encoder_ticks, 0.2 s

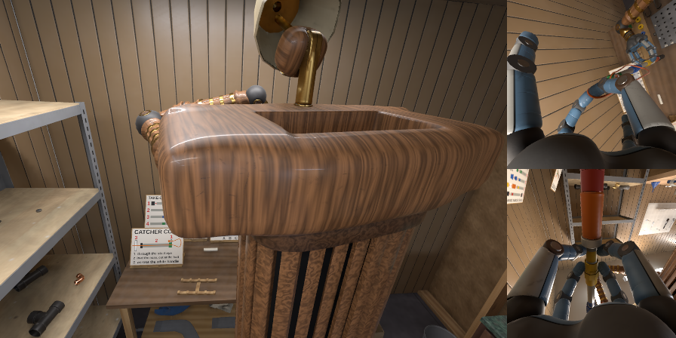R joints 65 27 -64 62 113 -102 -149, 587 -236 350, -3 100 1, -71 -2 70, 34, tips 0 -25 178, 24 1 178, 1 29 178, -30 -1 178. L joints 20 93 -69 124 68 -75 103, 561 -209 839, 42 -61 -67, -89 -11 -45, 0, tips 0 7 163, 121 0 175, 0 -8 163, -121 0 174. Torso joints 744. Base. Camera -453 298 1127, 86 -33 -39, -33 -94 5
2791,2360,1322,2759,3331,891,351,34,0,-25,178,24,1,178,1,29,178,-30,-1,178,2273,3107,1264,3461,2819,1200,3226,0,0,7,163,121,0,175,0,-8,163,-121,0,174,744,0,0,2048

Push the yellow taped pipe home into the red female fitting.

2792,2359,1322,2759,3331,891,352,19,1,-16,174,11,-7,171,-5,22,175,-22,4,174,2258,3117,1275,3423,2832,1201,3203,0,0,4,161,122,0,174,0,-2,159,-122,0,174,744,0,0,2048
